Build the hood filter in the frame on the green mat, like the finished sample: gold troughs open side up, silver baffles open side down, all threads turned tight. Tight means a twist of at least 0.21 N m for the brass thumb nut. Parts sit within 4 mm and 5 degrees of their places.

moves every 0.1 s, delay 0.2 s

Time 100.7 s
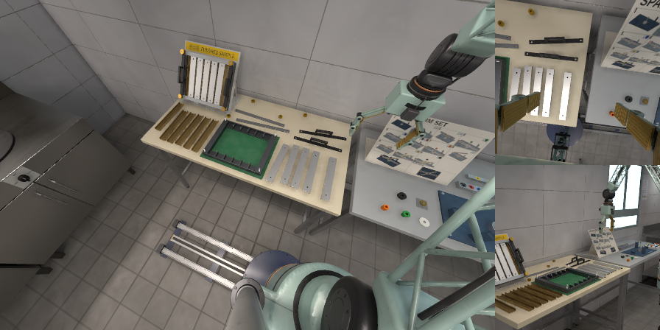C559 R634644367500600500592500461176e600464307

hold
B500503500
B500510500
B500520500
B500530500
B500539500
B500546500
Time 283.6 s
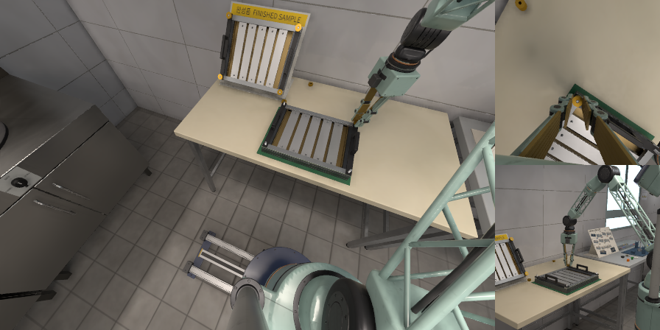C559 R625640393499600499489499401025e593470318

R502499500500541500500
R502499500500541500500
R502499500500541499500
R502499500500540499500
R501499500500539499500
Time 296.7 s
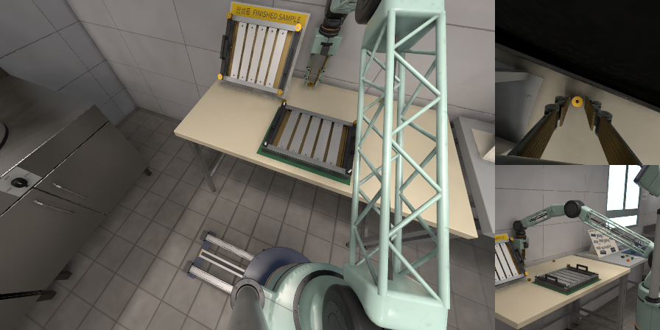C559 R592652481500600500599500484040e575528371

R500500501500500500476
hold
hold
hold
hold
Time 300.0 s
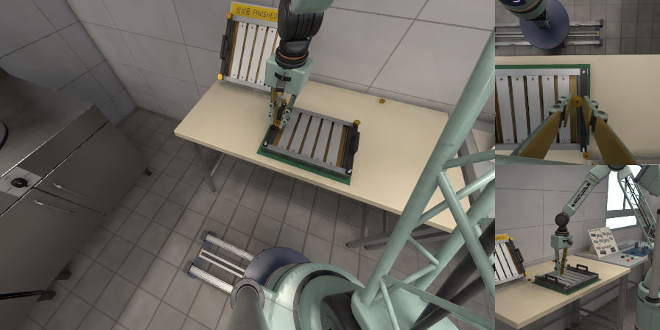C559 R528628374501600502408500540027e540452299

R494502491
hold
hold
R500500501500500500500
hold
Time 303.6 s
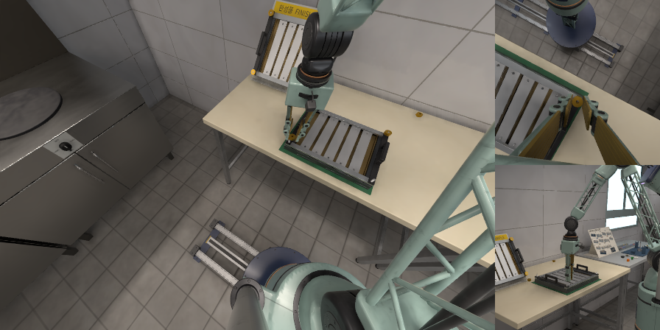C559 R544632363501600501402500520027e548450296

hold
R499501500
hold
R500500500
hold
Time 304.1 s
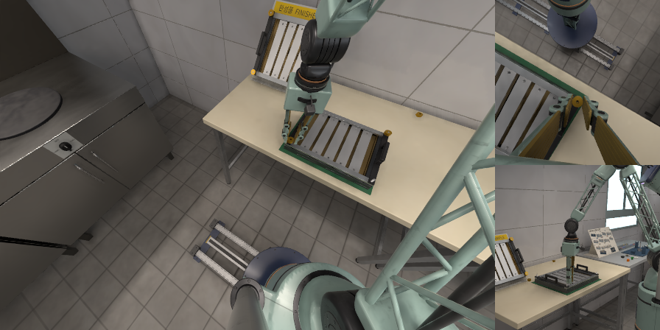C559 R544634363500600500402500518027e548451298

hold
hold
R500500501
R501501503
R501502505
R501502506
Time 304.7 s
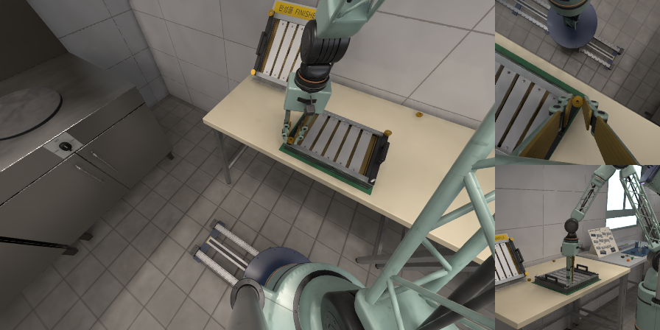C559 R544634363500600500402500518027e548451298

R501501506
R502501505
R502501505
R501502505
R500503503
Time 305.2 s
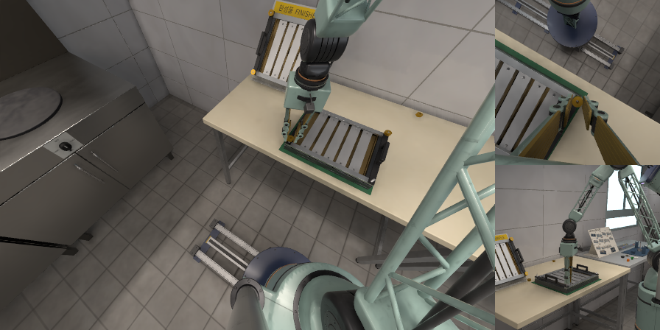C559 R545635366500600500402500518027e549453301

R500504501
R500505500
R500505500
R500505500
R500505500
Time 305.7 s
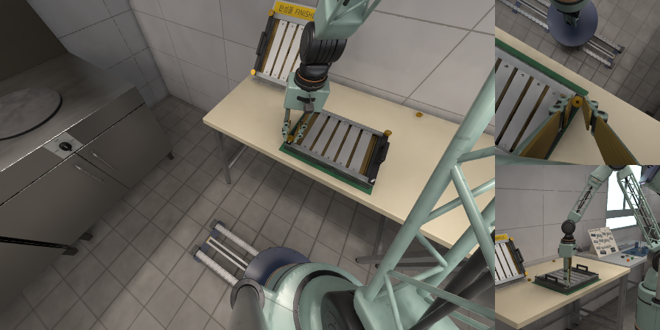C559 R545637367500600500402500518027e548454303

hold
R500500500
hold
hold
hold
hold
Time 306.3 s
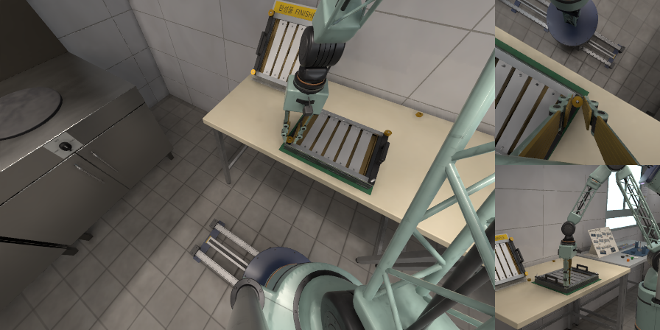C559 R545639367500600500402500518027e548455304

hold
R500500500500502500500
R500500500500516500500
R500500500500532500500
R500500500500539500500
R500500500500540500500
R500500500500539500500
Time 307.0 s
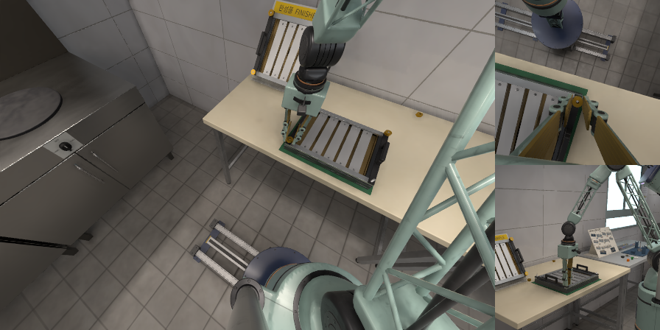C559 R545639367500600500416500555027e548454304

R500500500500539500500
R500500500500540500500
R500500500500540500500
R500500500500540500500
R500500500500540500500
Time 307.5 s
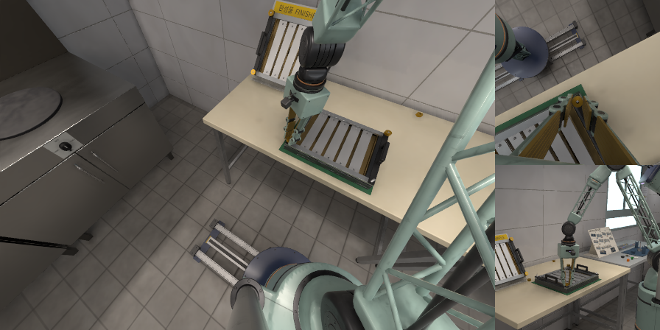C559 R545639367500600500477500597027e548454304

R500500500500539500500
R500499500500539500500
R500499500500540500500
R500499500500540500500
R500499500500540501500
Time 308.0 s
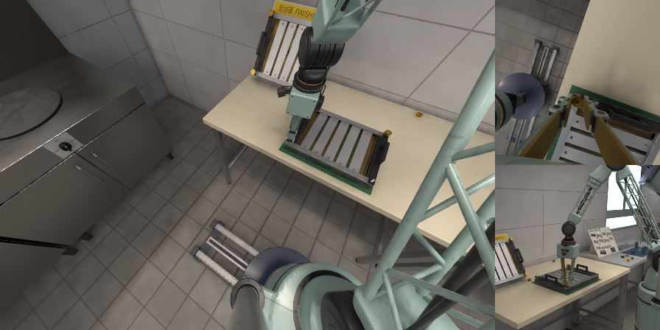C559 R545639367500600500550500587027e548454304

R500499500500540500500
R500499500500540500500
R500499500500540500500
R501499500500540501500
R500499500500540500500
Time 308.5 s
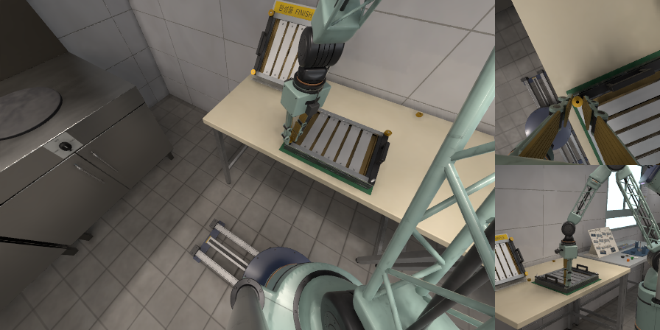C559 R545639367500600500596500529027e548455304

R500499500500540500500
R500499500500540500500
R500499500500540501500
R500499500500540500500
R500499500500540500500
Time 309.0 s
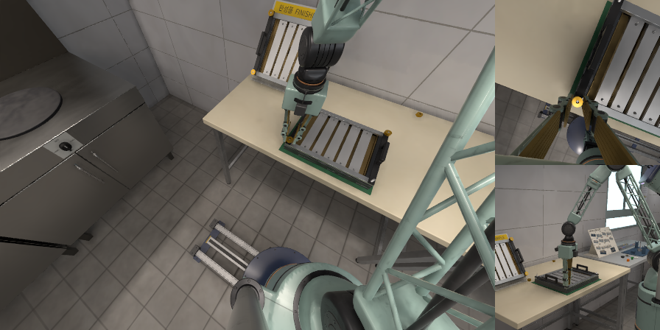C559 R545639367500600500589500454027e548455304

R500499500500539500500
R500499500500539501500
R500499500500540500500
R500499500500540500500
R500499500500540500500
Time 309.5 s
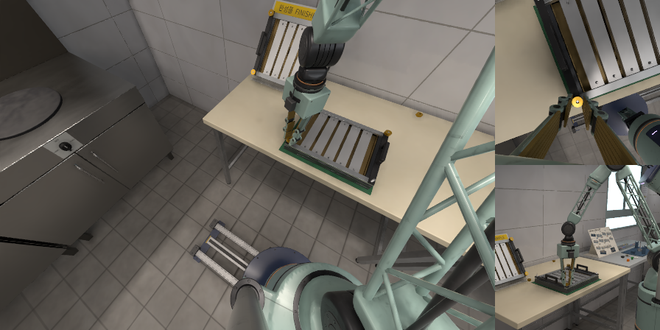C559 R545639367500600500533500406027e548455304

R500499500500540501500
R500499500500540500500
R500499500500540500500
R500499500500540500500
R500499500500540500500
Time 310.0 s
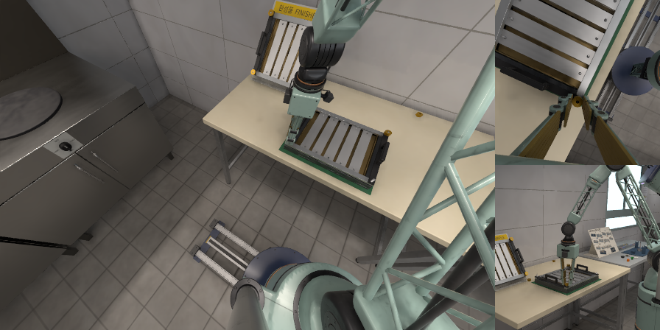C559 R545639367500600500459500409027e548455304

R500499500500540500500
R500499500500539500500
R500499500501535500500
R500499500500520500500
hold
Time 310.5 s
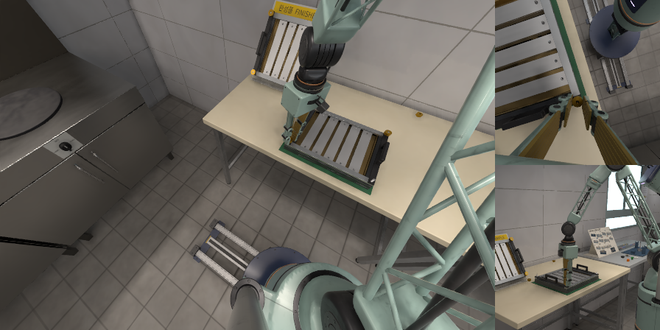C559 R545639367500600500409500459027e548455304

hold
R500499500500501500510
R500499500500501500507
hold
hold
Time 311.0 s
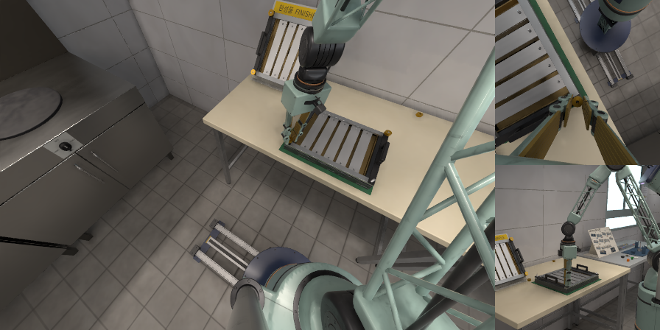C559 R545639367500600500406500465027e548455304

hold
hold
R500500500500495500500
R500500500500480500500
R500500500500466500500
R500500500500460500500
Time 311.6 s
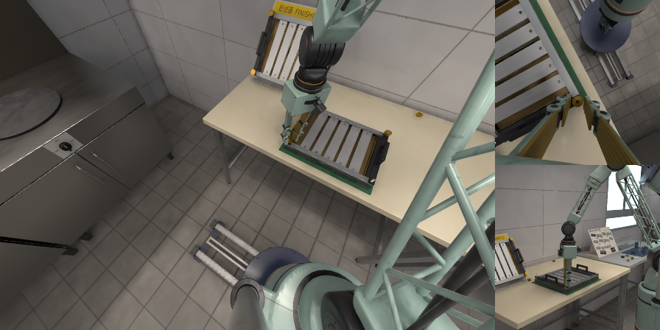C559 R545639367500600500409500459034e548454304

R500500500500460500500
R500500500500461500500
R500500500500461500500
R500500500500460500500
R500500500500460500500
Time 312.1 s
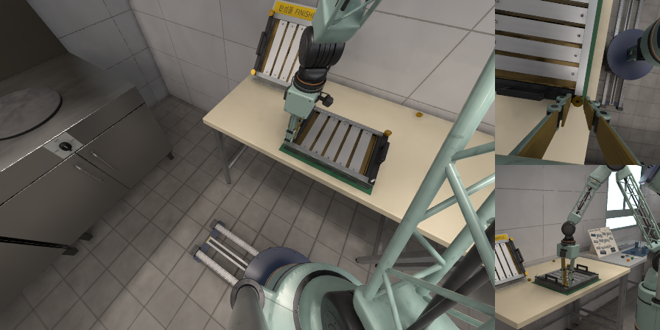C559 R545639367500600500460500408034e548454304

R500500500500460500500
R500500500500461500500
R500500500500461500500
R500500500500460500500
R500500500500460500500
